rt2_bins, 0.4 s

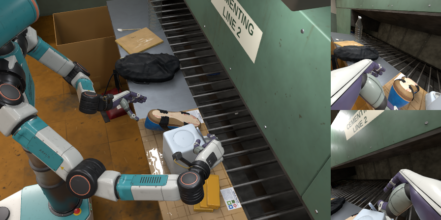R 634 -372 246, 9 86 -50, 93 11 36, 10, tips 15 27 122, 15 68 123, 6 36 86, -8 32 78, -18 32 70. L 470 -72 125, 72 -39 -57, -48 -88 0, 93, tips 15 10 122, 21 -104 119, 4 -105 123, -13 -106 119, -29 -102 98. Camera 340 -956 1107, 17 64 -75, 97 -25 1

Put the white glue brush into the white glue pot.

0 128 128 128 128 128 128 227 128 128 128 128 128 128 128 128 128 128 128 128 128 128 128 117 134 137 128 128 128 1 128 128 128 128 128 128 128 128 128 128 128 128 128 128 128
